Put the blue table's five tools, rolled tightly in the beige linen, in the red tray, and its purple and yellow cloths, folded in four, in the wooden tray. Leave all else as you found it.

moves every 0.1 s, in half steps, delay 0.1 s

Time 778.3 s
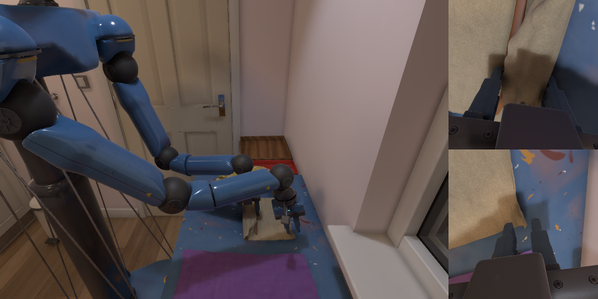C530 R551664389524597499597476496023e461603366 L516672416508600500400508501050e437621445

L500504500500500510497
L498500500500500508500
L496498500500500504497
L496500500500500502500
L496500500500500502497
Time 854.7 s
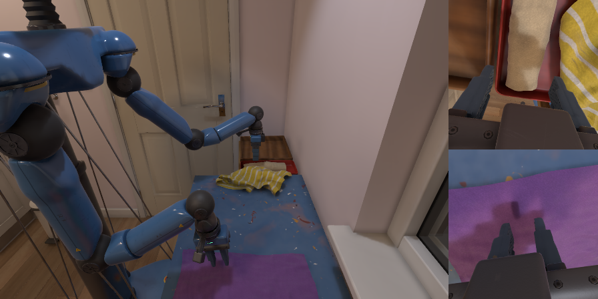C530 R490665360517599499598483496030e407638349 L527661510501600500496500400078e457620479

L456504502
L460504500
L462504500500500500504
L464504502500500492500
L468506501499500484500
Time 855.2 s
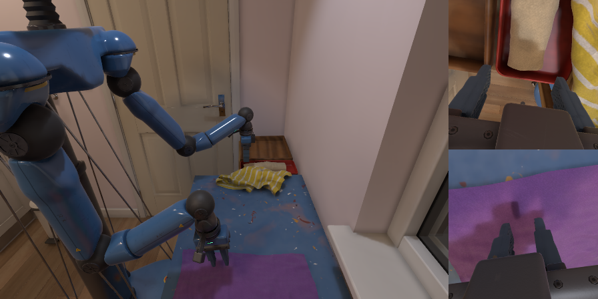C530 R490665360517599499598483496030e407638349 L517663511503600500495500400082e447626476

L470508499499500482500
L470508499499500482503
L472510499499500480500
L474512499499500480500
L476514499499500480500
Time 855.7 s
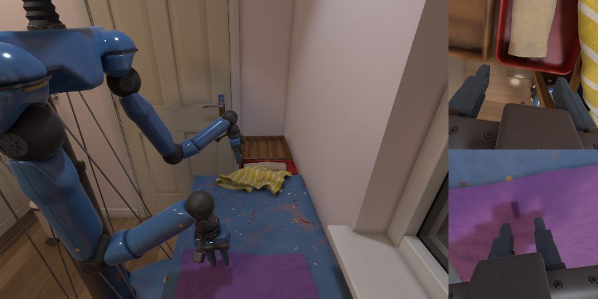C530 R490665360517599499598483496030e407638349 L509665510522598499496500400085e432633471

L476514501499500480503
L478516501499500480500
L480516499499500482500
L488508499500500490500
hold
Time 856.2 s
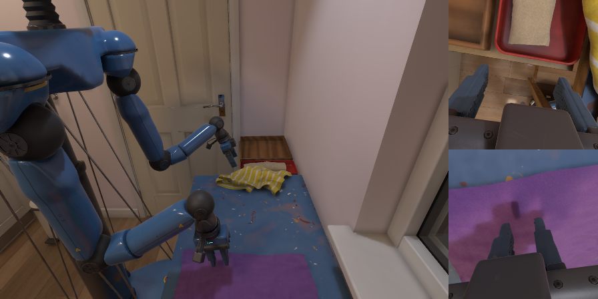C530 R490665360517599499598483496030e407638349 L504669510537593498496500400088e420636466

hold
hold
hold
hold
R500490500e500492500 L500490500e500492500
R500474500e500476500 L500474500e498476500
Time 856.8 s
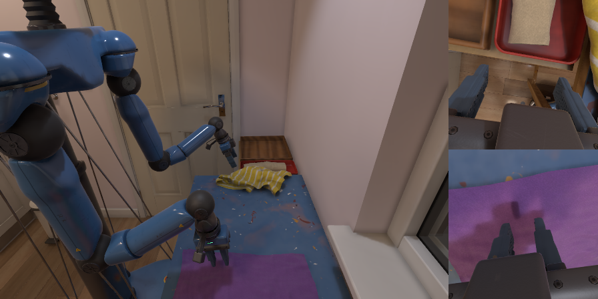C530 R490664360517599499598483496030e407637349 L504669510537593498496500400088e420636466

R500458500e500462500 L500460500e500462500
R500450500e502458500 L500450500e500458500
R500452500e502458500 L498450500e500458500
R500456500e500458500 L500456500e500458500
R500458500e500458500 L500458500e500458500
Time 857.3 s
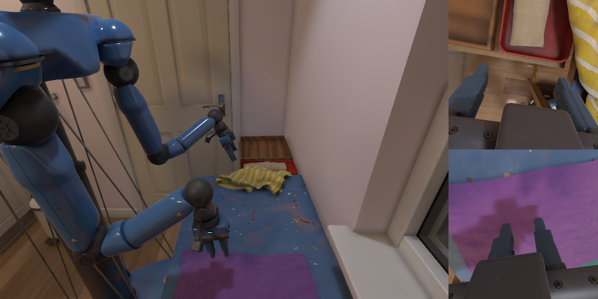C530 R490652360517598499598483496030e407626349 L504656510537593499496500400088e420624466

R500464500e496460500 L500464500e498460498
R500478500e494466498 L500478500e496466498
hold
hold
hold
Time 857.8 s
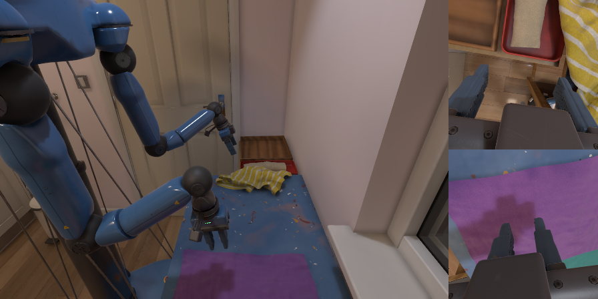C530 R490646360517599499598483496030e407619349 L504650510537593499496500400088e420618466

hold
hold
L497494486504512506497
L495490470510524510500
L494490464513528511500
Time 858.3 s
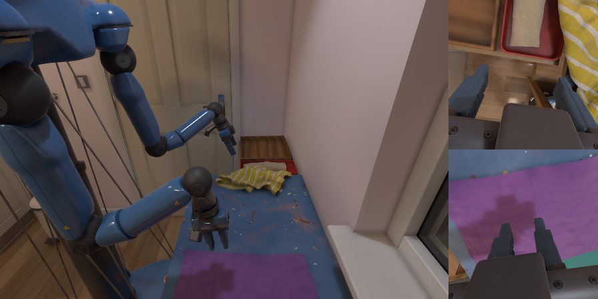C530 R490646360517599499598483496030e407619349 L504650508534594499489503401086e420618465

L494492464513528513497
L495492466511528514500
L495494466511528514497
L495496466511528514500
L492496464511528514497
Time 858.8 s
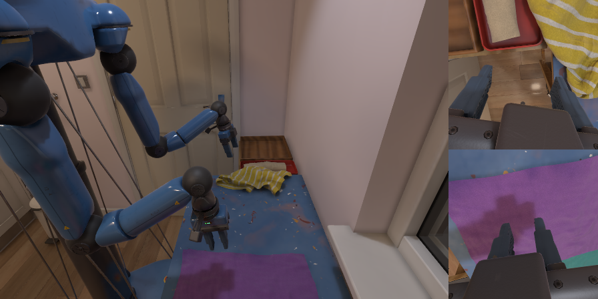C530 R490646360517599499598483496030e407619349 L502648497521598502459511409079e422618463

L492496464513528513500
L492496464513528513497
L492498464511528514500
L494498464511528512497
L494500462506528506500
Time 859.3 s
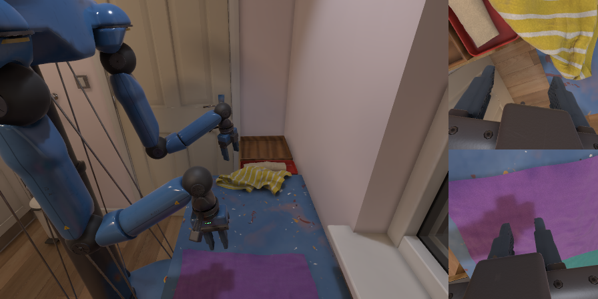C530 R490646360517599499598483496030e407619349 L500647488511599509437514424070e422618461

L494500462502530502497
L492500460500532500500
L490502458500532500497
L490504458500530500500
L490504458498530500497
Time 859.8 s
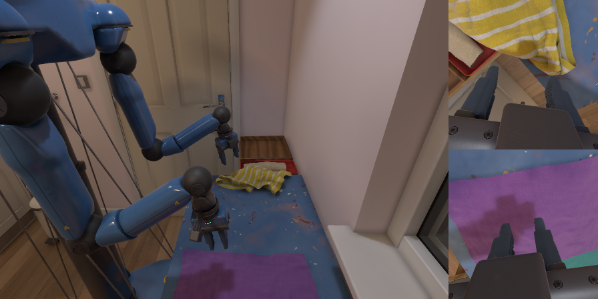C530 R490646360517599499598483496030e407619349 L498648476512599508415515449064e417618458

L488504458498532500500
L486506459500532500497
L486506457500530500500
L486506459500528500497
L493504476500518500500
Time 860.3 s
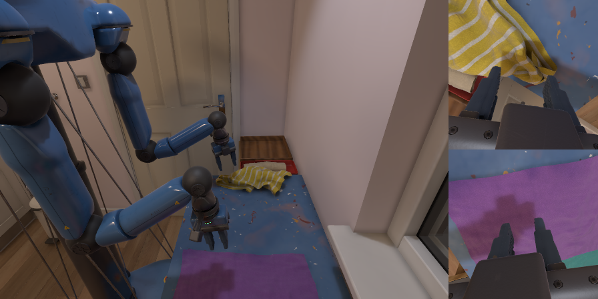C530 R490646360517599499598483496030e407619349 L495649465514599504405514473055e411619457

L498502492500506500497
hold
hold
R501500532 L492508502498510502497
R503500566500502500500 L482516503500520506500
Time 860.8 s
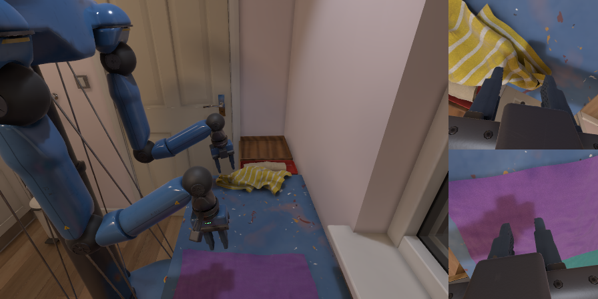C530 R490646363517599499598483496030e407619350 L493650463514599502403514482049e410619457

R505500578500504502500 L480520505500524506497
R505500576502504502497 L482520505500524506500
R509502574502504502500 L482518505500524506497
R511502572502504502500 L480518503500526506500
R511502570 L480520503500524506497
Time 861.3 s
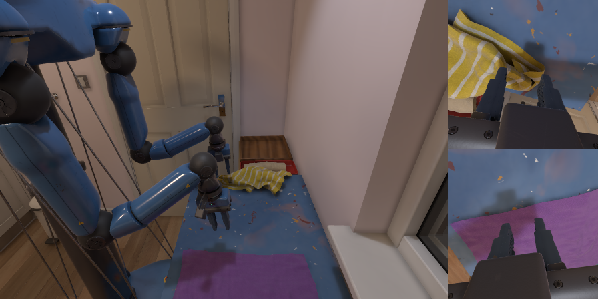C530 R492646382516599498598484492027e415618354 L489655464508600501400508503043e407619456

R511504568500504500500 L480520503500524506500
R511504568500504502500 L480518503500524506497
R513504567502504502500 L480518503500524506500
R513504564 L482520505500524506497
R513504562502504502500 L482518503502522506500
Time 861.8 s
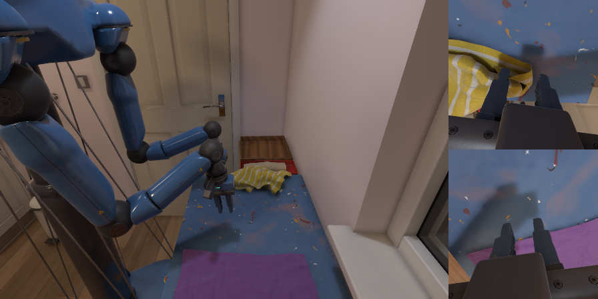C530 R495648401515599498598485488027e423616362 L483661465503600499404503526034e404619456

R515504561502506502500 L488510501502514504497
R517506559500506502500
R517508559500508502500 L500498500500500500497
R519508559502508502500
R523510557502508502500
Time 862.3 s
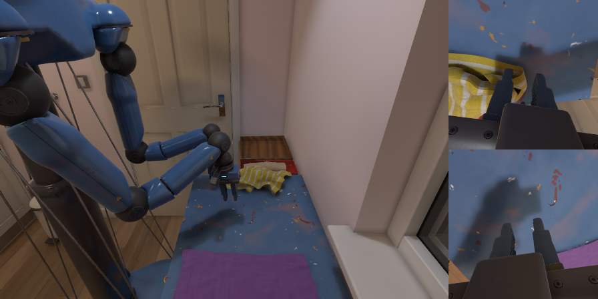C530 R500650418512599497598487482027e432611372 L481663465500600500406500535028e403619456

R524512555502508502500 L500500500
R526514555502508502500
R526514553502508502500
R528514553502508502500
R530516551500508502500
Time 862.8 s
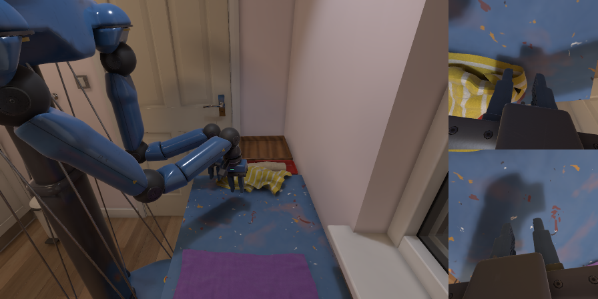C530 R507654433510600498596490474027e442602383 L481663466500600500406500534028e403619456

R532518551500508502500
R534518549502508502500
R532516545502508502500
R530516541502506502500
R519512527502504502500
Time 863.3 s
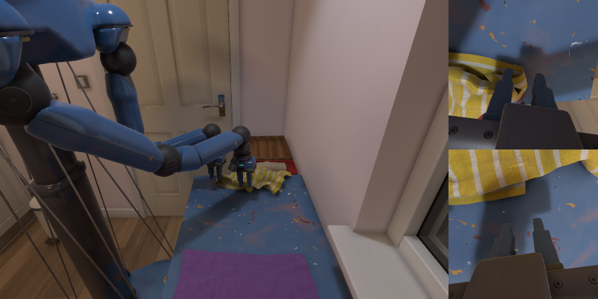C530 R516659447507600498594492467027e455585396 L481663466500600500406500534028e403619456

R506504510500502500500
hold
hold
hold
hold
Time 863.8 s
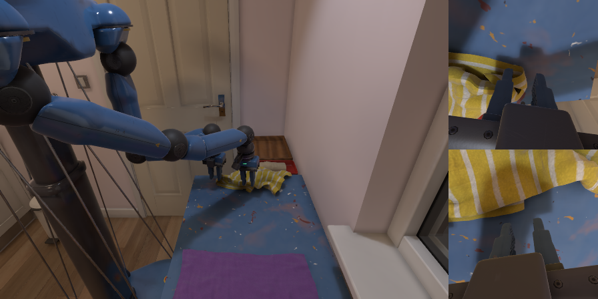C530 R518660449507600498594493465027e456582398 L481663465500600500406500534028e403619456

R500498500
Re498516498 L500498500e502512500
Re496532496 Le506524500
Re496540494 L500498500e508532502
Re496540496 Le508532502
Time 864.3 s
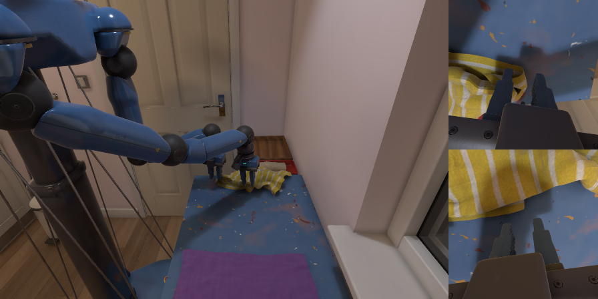C530 R518660449507600498594493465027e455588397 L481663466500600500406500534028e404623456

R500500500e498536496 Le510532502
Re498530498 L500500500e508528502
R500500500e500522500 Le506520500
Re500510500
hold
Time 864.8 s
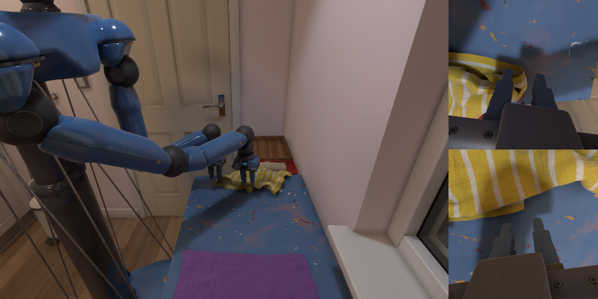C530 R518660449507600498594493466027e455596397 L481663466500600500406500534028e406630456

hold
R500510504502504500500 L500510498500492500500
R502520508504508500497 L502520496500484500500
R504522508504508498500 L502522496498482500500
R506520508504508498500 L502518498498482500497
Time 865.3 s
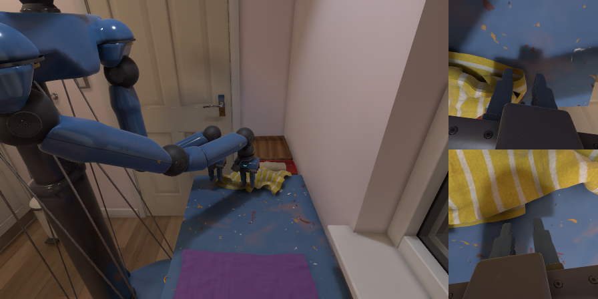C530 R518663450507600499592493461027e455594397 L482666465500600500403500525028e405630456

R504518508504508498500 L500516498500480500500
R502518506504508498500 L500516498500482500500
R500518504504506498500 L500516498500490500500
R500516502504506498500 L498514498
R500516500504504500500 L500514500
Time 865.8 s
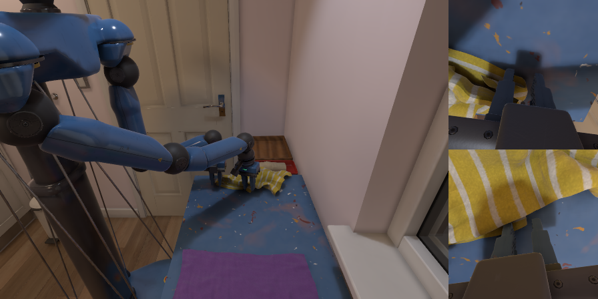C530 R519669452509600502589493455024e456594398 L482671464500600500401500513025e404629456

R500516500502502500500 L500512500
R500516500 L500508500
R500516500 L500506500500500500496
R500512500
R500506500500500500496 L500500500500500500497
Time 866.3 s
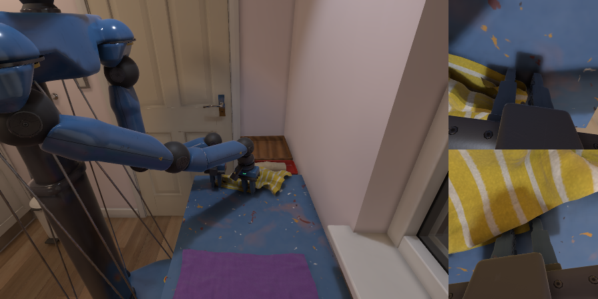C530 R519673452509600503588493454024e457592398 L482673465500600500401500513021e404629456

L502500500
R498504500500500500494 L504500500500500500495
R496504502500500500496 L504500500
R496504502500500500494 L504500500500500500497
R494504502
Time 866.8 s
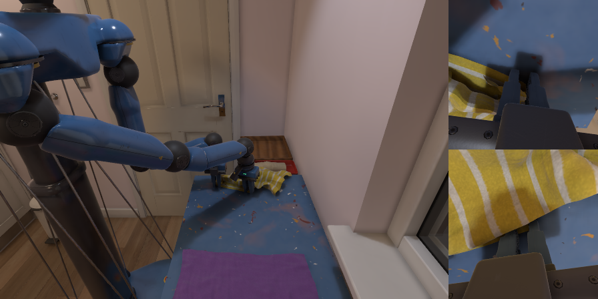C530 R519673452509600504588493454012e457592398 L482673464500600500401500513010e404629456

R494504500500500500497 L502500500500500500497
R492504502
R494504502498500500497 L502500500500500500497
R494504500
R496504500500500500500
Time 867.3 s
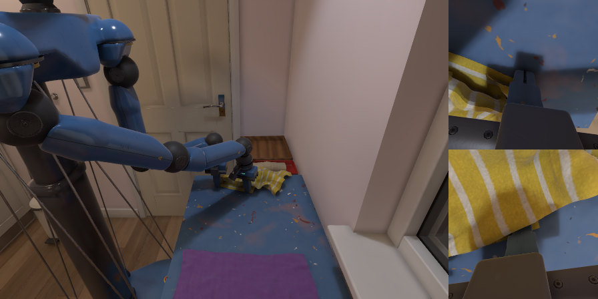C530 R517673453509600503588493454000e456593399 L483673464500600500401500513002e405630456

R496504500
R496504500
L500500500500500500504
hold
hold
hold
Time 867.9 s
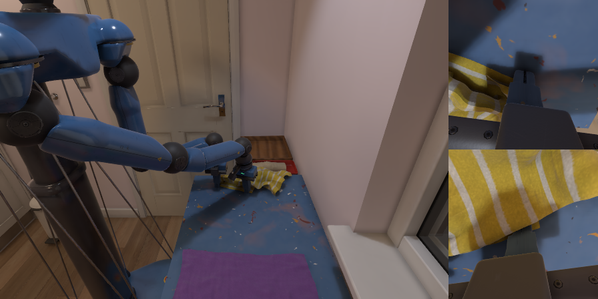C530 R517673453509600503588493454000e455593399 L483673464500600500401500513002e405630456

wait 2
R500500498500500500509
R504498496500500500517
R506496496
R508494496500500500520
R508492496
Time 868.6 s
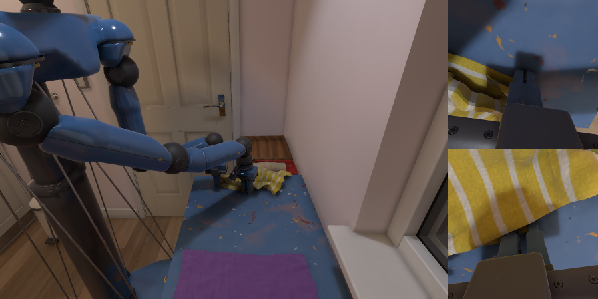C530 R518673453509600503588493454024e456593398 L483673464500600500401500513002e405630456

R506492496
hold
hold
hold
R500498500
Re498514498 Le502510500
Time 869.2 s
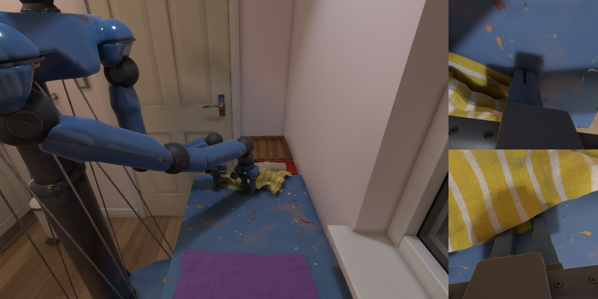C530 R519671452509600503588493454026e456593398 L483673464500600500401500513002e405630456

Re496528496 Le504522500
Re496536496 Le506528500
Re496534496 Le506526500
R500500500e498526498 Le506522500
Re500514500
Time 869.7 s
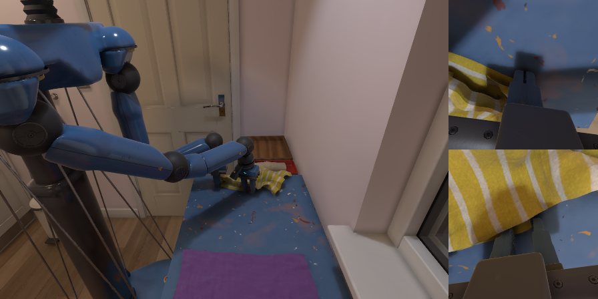C530 R519671452509600503588493454026e455602397 L483673464500600500401500513002e406636456

hold
hold
R500500502
R502502504498496504500
R504502506496494510500
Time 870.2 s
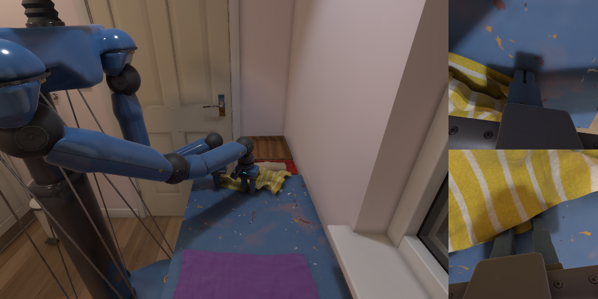C530 R519672452508600503589494455026e456600398 L483673464500600500401500513002e406636456

R506504506496494510500
R502504504496494510500
R500504500
R500504500
R498508498e508476508
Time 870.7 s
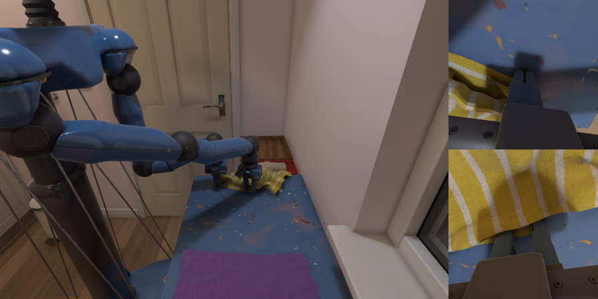C530 R520673453501600501591499458026e464585403 L483673464500600500401500513002e406636456

R498504498
R498504498
hold
hold
R498504498500500500497
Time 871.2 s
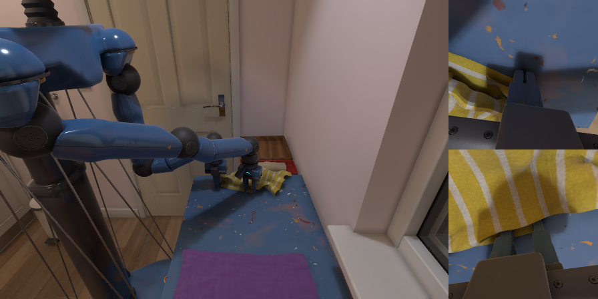C530 R520673453501600501591499458026e464583404 L483673464500600500401500513002e406636456

hold
R498504498498500500494
R496504500
Re504486506
R496506500500500500494e500500502
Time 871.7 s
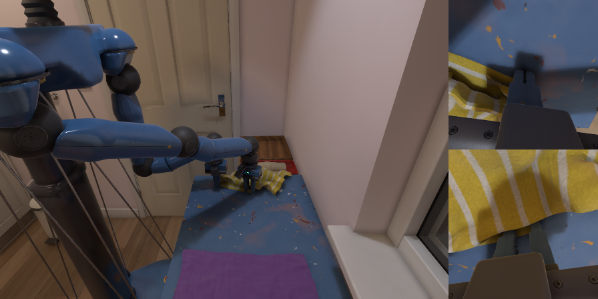C530 R520673453501600500591499458020e465582404 L483673464500600500401500513002e406636456

R496506502e492522494 L500500500
R494506502500500500497e488528493
R492506500500500500495e492526494
R492506500e494520496
R492506500500498500497e496516498
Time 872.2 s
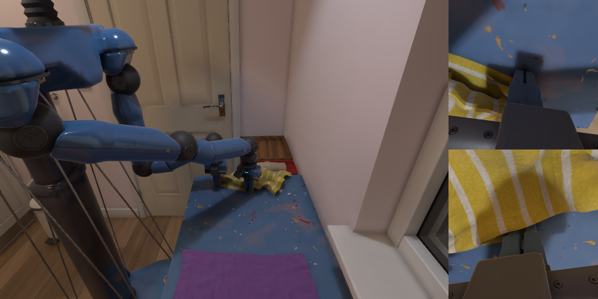C530 R519673454501600501591499458009e462587403 L483673464500600500401500513002e406636456

R492506500e494514500
R494506500500500502497e496508500
R494506500
R494506500
hold
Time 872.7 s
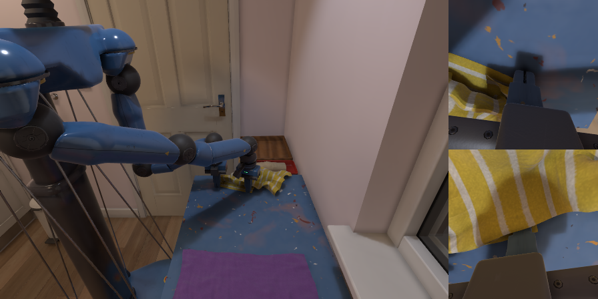C530 R518673454501600501591499459000e461589403 L483673464500600500401500513002e406636456

hold
hold
R496500498500494500510
R496494498500490498507
R498490500500490498500
R500492500500490500513
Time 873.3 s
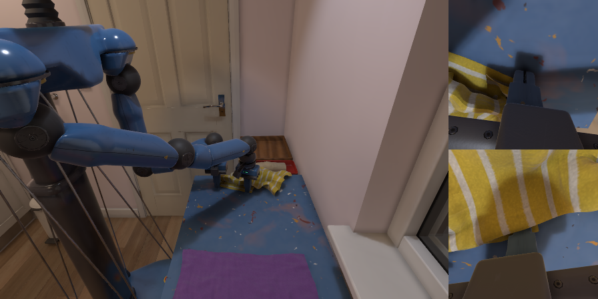C530 R517672454502600501593499463005e459594401 L483673464500600500401500513002e406636456

R498496500500494500500
R498498500500498500518
R494500502
R494498502498500502509
R492500502
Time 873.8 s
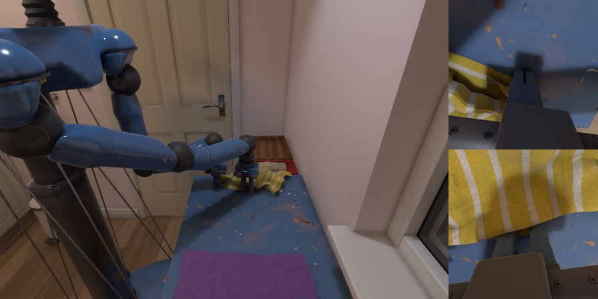C530 R517672454502600501594499467029e459594401 L483673464500600500401500513002e406636456

R494498502500500500509
R494500500
R496500500498500500500
hold
hold
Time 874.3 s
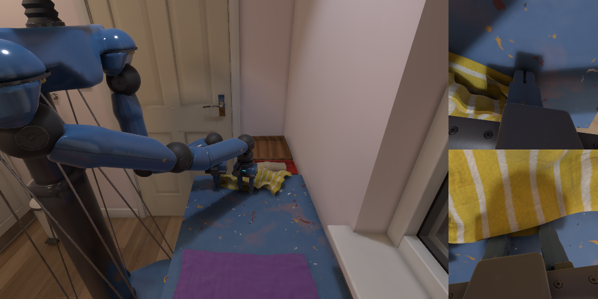C530 R515671455501600499594499467040e458594402 L483673464500600500401500513002e406636456

R500502500
R500504500
R500506500
R498508500
R498508500
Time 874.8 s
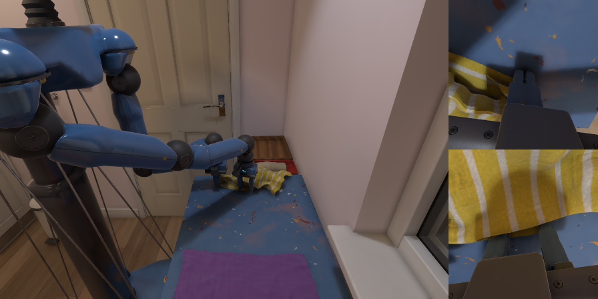C530 R515673455501600499594499467040e459593402 L483673464500600500401500513002e406636456

R500506500
hold
hold
R500504500500500502494
hold
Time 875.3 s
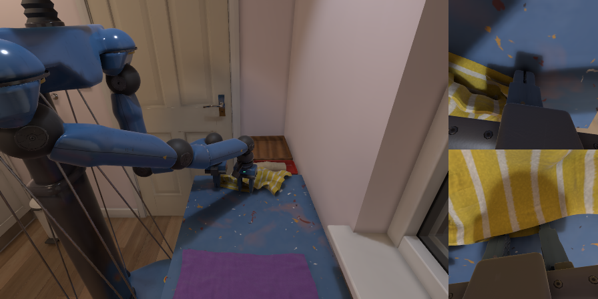C530 R515673455501600500594499467040e459592403 L483673464500600500401500513002e406636456

R498504500500500500500
hold
hold
hold
R498504498500500500494
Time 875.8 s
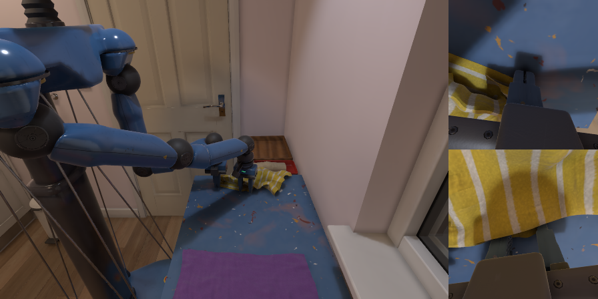C530 R515673455501600500594499467034e459592403 L483673464500600500401500513002e406636456

hold
R496504498500500502495
hold
R496506500500500500495
R494506500
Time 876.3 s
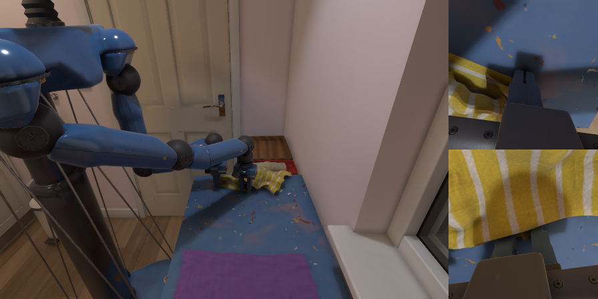C530 R515673455501600500594499467019e458593402 L483673464500600500401500513002e406636456

R492504500498500502495
hold
R494506500500500500495
hold
R492506498500500502497
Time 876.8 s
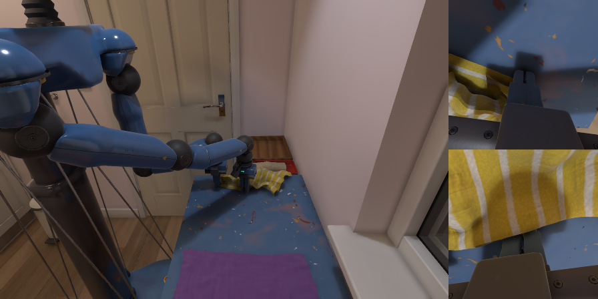C530 R514673456501600500594499467008e458594402 L483673464500600500401500513002e406636456

R492506500
R494506500498500500497
R494506500
hold
R496506498500500502504
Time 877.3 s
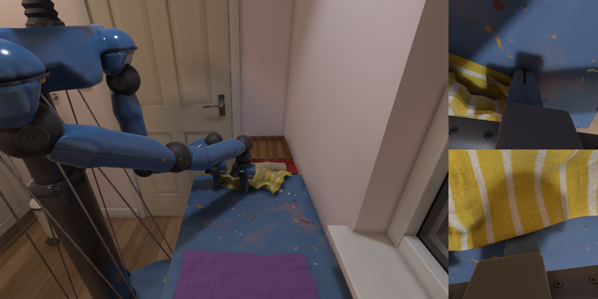C530 R513673456502600500594498466002e457595402 L483673464500600500401500513002e406636456

R496506498
hold
hold
hold
hold
R496500498e500496500 L500496500
